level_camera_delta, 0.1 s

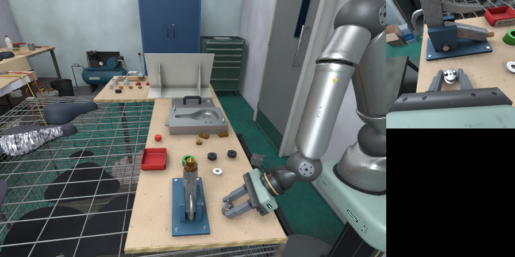R 108 474 403, -76 65 0, -1 -1 100, 37. Base. Camera 494, 1 49 87, 100 -2 0

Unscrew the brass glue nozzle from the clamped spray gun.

R500481500500501500506 B500500500
